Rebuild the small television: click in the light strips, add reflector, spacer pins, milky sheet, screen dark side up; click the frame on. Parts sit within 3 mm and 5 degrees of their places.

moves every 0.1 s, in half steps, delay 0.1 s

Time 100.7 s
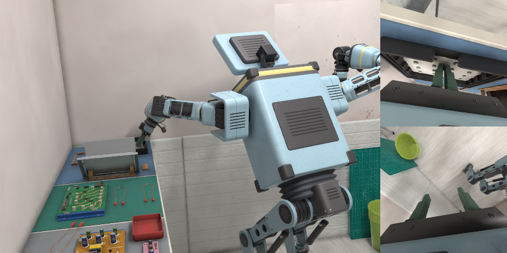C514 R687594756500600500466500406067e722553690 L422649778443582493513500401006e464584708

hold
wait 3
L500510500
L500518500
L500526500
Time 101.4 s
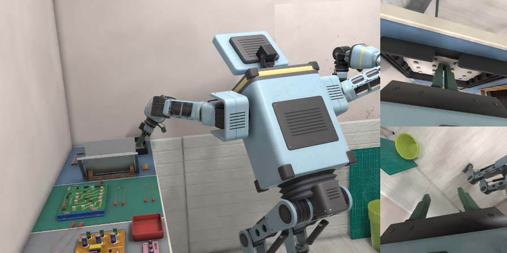C514 R687594757500600500466500406067e722553690 L422649778443582493513500401006e464584708

L500530500
L500532500
L500530500
L500516500
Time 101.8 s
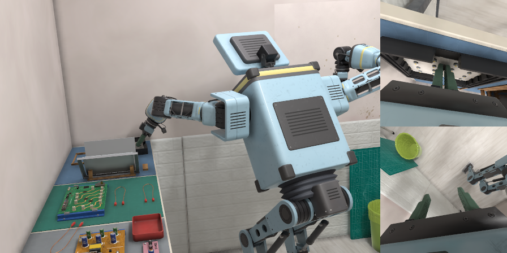C514 R687594756500600500466500406067e722553690 L422649778441581493514501401006e464585709

L500504500
L500500500
hold
hold
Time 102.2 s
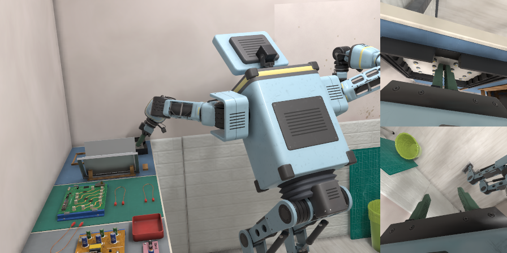C514 R687594757500600500466500406067e722553690 L422649778443582492513500401006e464585708

L500500500500500500510
L500500500500500500509
hold
hold
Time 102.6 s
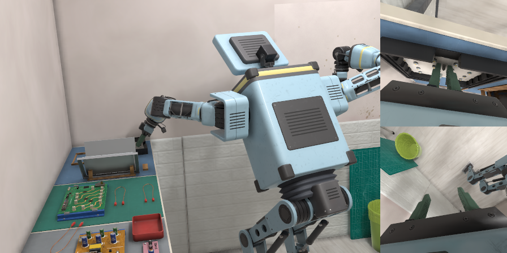C514 R687594757500600500466500406067e722553690 L422649778443582492513500401015e464585708

L504488500
L515466501498502499500
L512452494496510498500
L495454482490520497500
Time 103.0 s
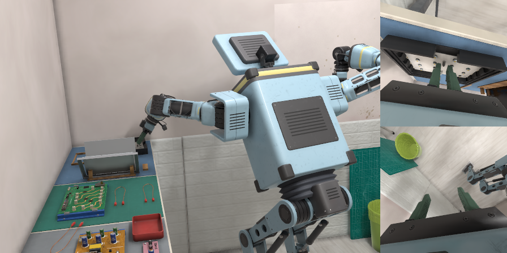C514 R687594757500600500466500406067e722553690 L424644778443582493511499401015e463583707

L477456469487530496500
L470456461483540494500
L469456454482544496500
L472460451485542495500
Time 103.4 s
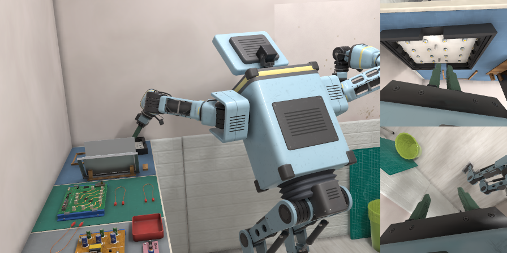C514 R687594757500600500466500406067e722553690 L419634771444583498486489402015e458577698

L473464450487540496500
L475464446488542497500
L475464441488544497500
L476466438491544496500e484492408
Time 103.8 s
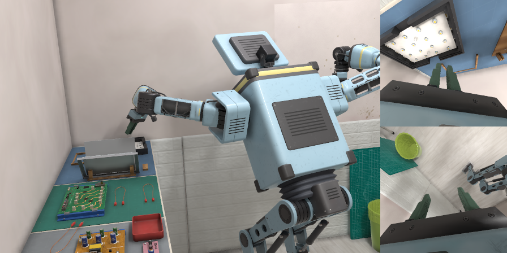C514 R687594757500600500466500406067e722553690 L412625758448585509452480415015e451573676

L479468437491544496503
L483472434492542498500
L484474432494542499500
L483474428496544500500
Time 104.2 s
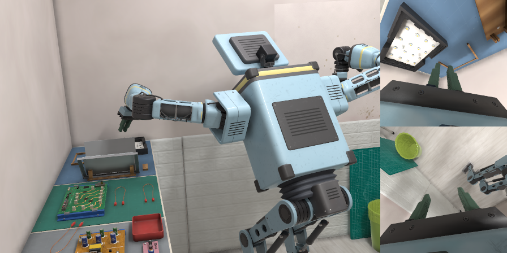C514 R687594757500600500466500406067e722553690 L409619745453586519429477433018e449574661

L484474426495546502500
L487478425496544503500
L487480425496544505500
L490482424497542505500
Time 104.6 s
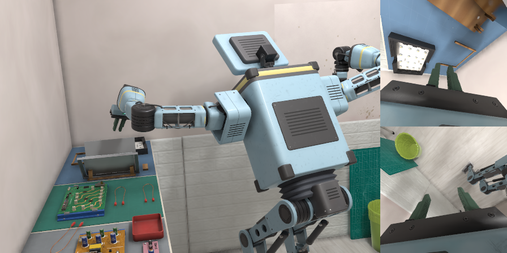C514 R687594757500600500466500406067e722553690 L405613729460586532412474461018e450580641

L492482423497542505500
Re500500500 L491484421498544508500e525528434
L493488421497546510500
L495490422497544510500
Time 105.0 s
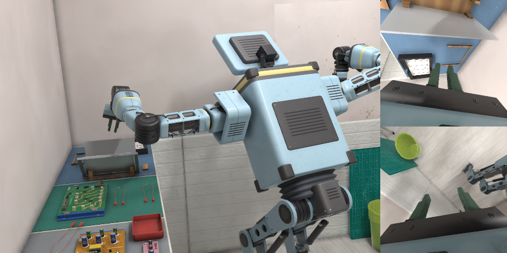C514 R687594757500600500466500406067e722553690 L403609711468585543406468492018e455588626

L495490427499542511503
L497496428498540513500
L499498428498542513500
L500500429498542514500
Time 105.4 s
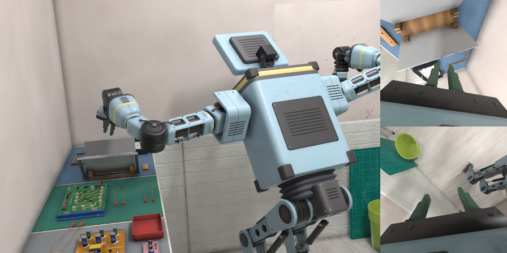C514 R687594757500600500466500406067e722553690 L402608695475582551411460522021e461593614

L500502429497542516500
L501506434497542516500
L504510440497540516500
L504510444498540519500
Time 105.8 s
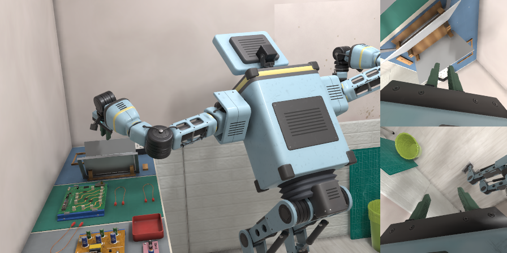C514 R687594757500600500466500406067e722553690 L402608680483581556428451549021e467597607

L505512447496540518500
L506516450495538520500
L508522455495538520500
L509524462494540522500
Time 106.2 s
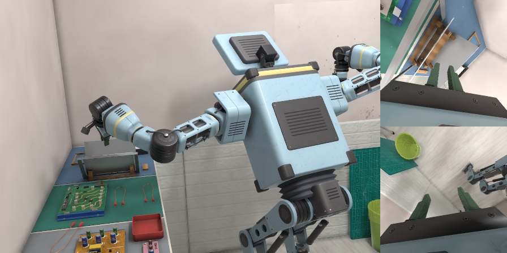C514 R687594757500600500466500406067e722553690 L404611669488580559453443568021e471599603

L510524469492538521500
L509526477491532518500
L506522483494526513500
L505516489497518510500
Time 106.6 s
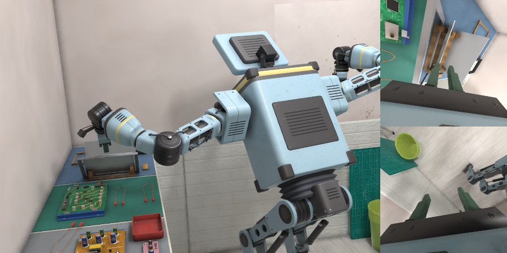C514 R687594757500600500466500406067e722553690 L406617662491582557481442579021e474601600

L503508495499510506500
L501502498
hold
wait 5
L500514509497500501494
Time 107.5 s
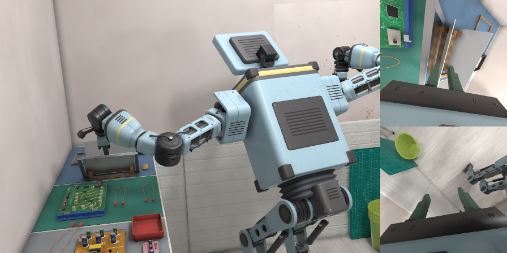C514 R687594757500600500466500406067e722553690 L406618661492582557489442581021e475602599

L499526517497500501493
L498528519498500499500
L499522517
L500520513e498508504
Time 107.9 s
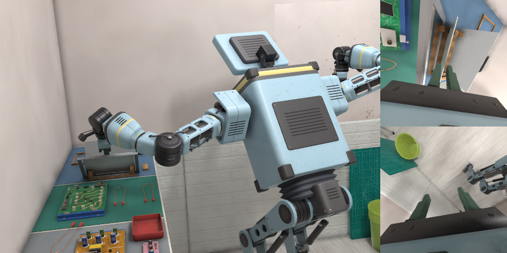C514 R687594757500600500466500406067e722553690 L406623665492582556489443582014e475602599

L499518511e497512505
L499510506e499504502
hold
hold
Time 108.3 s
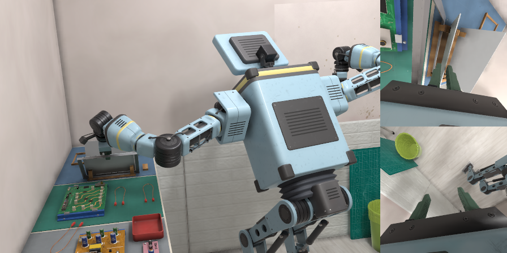C514 R687594757500600500466500406067e722553690 L406626666492582556489443582014e475603600

hold
L498500499500500500486
hold
L500500500
hold
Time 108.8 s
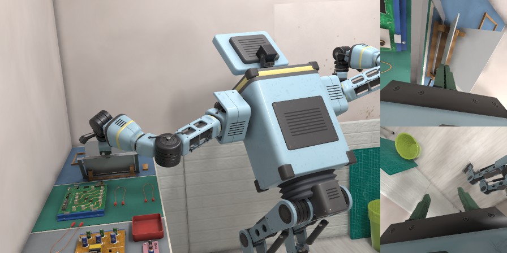C514 R687594757500600500466500406067e722553690 L406626667492582556489443582001e474603600

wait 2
L502480487
L503458475
L505448471
L505442476504498500500e497496501
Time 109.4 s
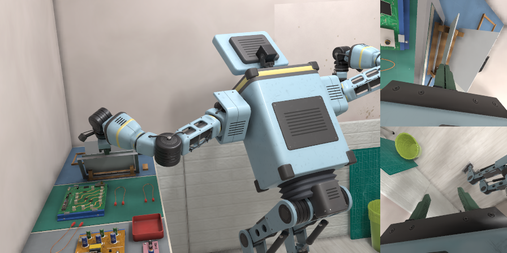C514 R687594757500600500466500406067e722553690 L406621664492582556489443582001e475602599

L507428490513492500500e499504502
L506416505521484499500e500500500
L508412526527478500500e507486490
L505412545531474499500
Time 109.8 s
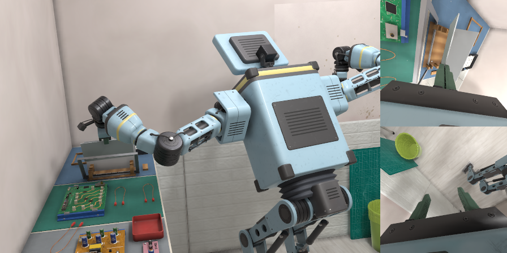C514 R687594757500600500466500406067e722553690 L407606661489577562483437575001e475601599

L504424562530472497500
L501440576528468498500
L499460590525466499500e492500507
L498476601521466499500e489500510
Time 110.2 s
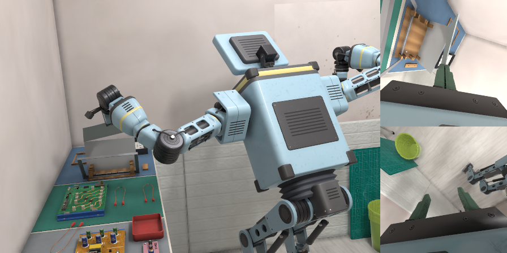C514 R687594757500600500466500406067e722553690 L408589674475563574468423555001e475599599

L498492606516466499500e481490516
L499504604513466502500e477480520
L498514601510466503500e467472531
L498522601505468503500e460474541
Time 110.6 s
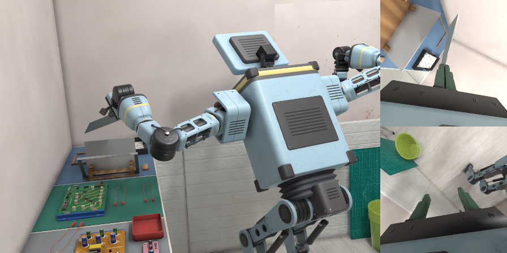C514 R687594757500600500466500406067e722553690 L408587697456553572456417534001e471596602

L499528599503470504500e452476559
L500528598504470506500
L501536596502470505500
L504538595499470506500
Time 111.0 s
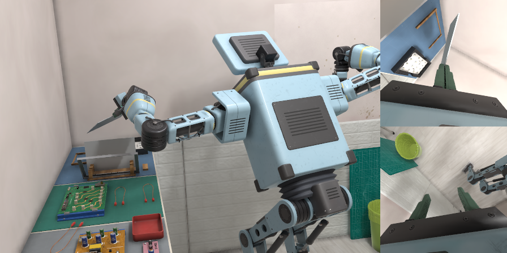C514 R687594757500600500466500406067e722553690 L408593719439550561452415521001e461590614

L505540591498470508500
L508542590498470508500
L509544588497470510500
L512548586497470510500
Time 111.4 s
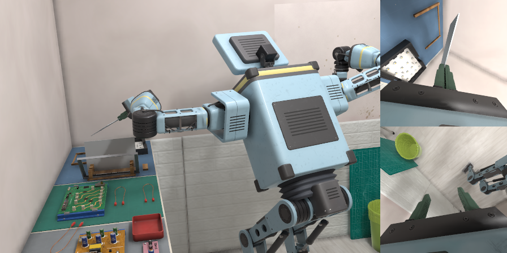C514 R687594757500600500466500406067e722553690 L409602739424547545453413511001e451584638

L516550583497472510500e490492637
L518552582497472512500e503496639
L522552579496470513500
L528558576496470513500
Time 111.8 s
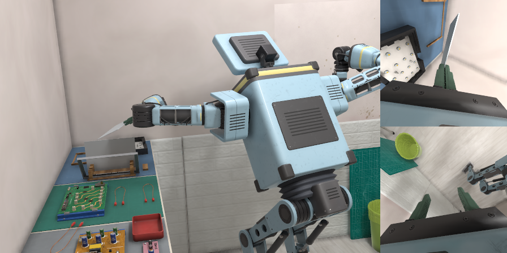C514 R687594757500600500466500406067e722553690 L413615760411540523459409503001e449584676

L535558570495468515500e546512644
L543560563494468517500e564504648
L552554549494468517500e576504634
L553550537495470515500e584508617
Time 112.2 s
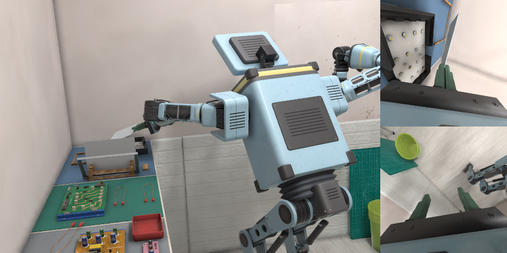C514 R687594757500600500466500406067e722553690 L420626773405531502469405498001e458586700

L542534522496478513500e569512584
L530520512497486510500e544520548
L515512505e521514521
hold
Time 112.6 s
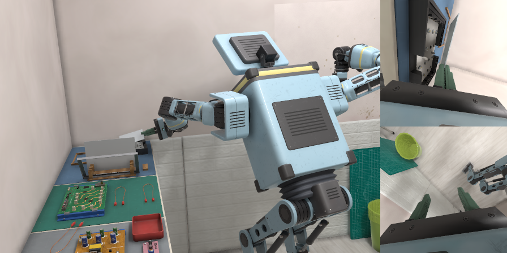C514 R687594757500600500466500406067e722553690 L429635778404521483479402497001e473589719

hold
hold
hold
hold
hold
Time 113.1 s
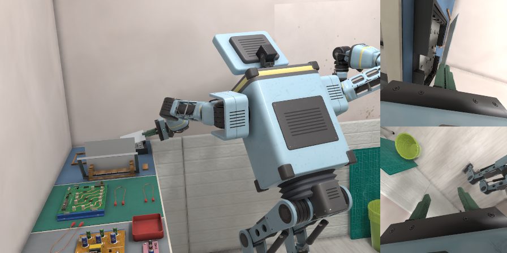C514 R687594757500600500466500406067e722553690 L430635779404521483479402497001e474589719

L496508498498500504500
L494516499496500505500
L494520499496500505500
L494518499496500505500
L496518500497500505500
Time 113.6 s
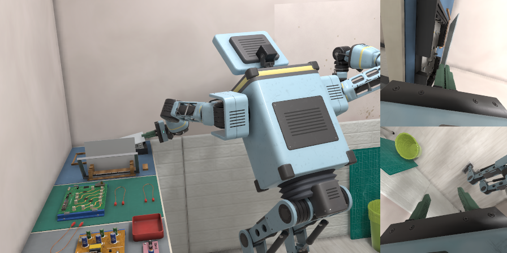C514 R687594757500600500466500406067e722553690 L429638779403518483482402499001e475592720

L499516502499500506500
L499514502499500506500
L497510501501500507500
L498510499503500508500
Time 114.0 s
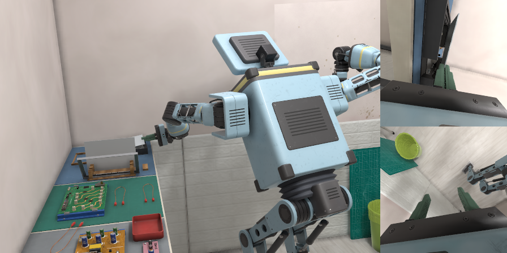C514 R687594757500600500466500406067e722553690 L428642779403514482486401500001e477595722

L500514500502500510500
L502514501499500511500
L502514501499500511500
L500512500499500511500
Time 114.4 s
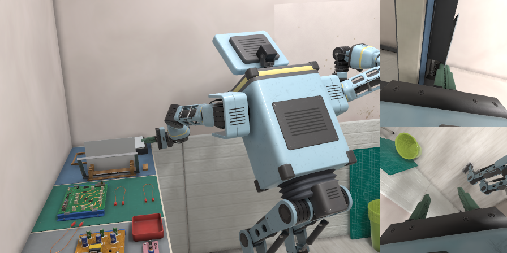C514 R687594757500600500466500406067e722553690 L428645779402507482493400499001e479599723

L500510500498500508500
L501506498497500505500
hold
hold
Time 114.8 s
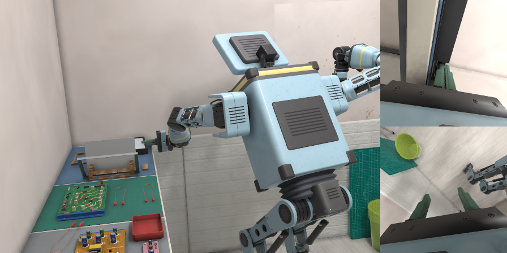C514 R687594757500600500466500406067e722553690 L428647779402501482499400500001e482603724

hold
L500500500500500500510
L500500500500500500509
hold
hold
